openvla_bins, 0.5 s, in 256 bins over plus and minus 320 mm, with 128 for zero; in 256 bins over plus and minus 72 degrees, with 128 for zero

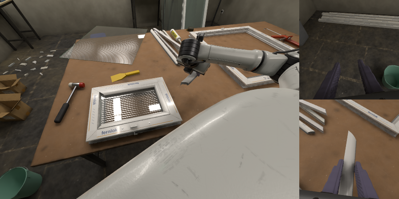R 247 -148 611, 45 6 89, 75 52 -41, 29. L -780 466 193, -59 75 30, -56 -65 51, 44. Base. Head -34 52. Camera 556, 0 -62 -78

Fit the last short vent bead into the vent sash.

73 124 140 127 105 99 1 128 128 128 128 128 128 87 128 128 128 128 128
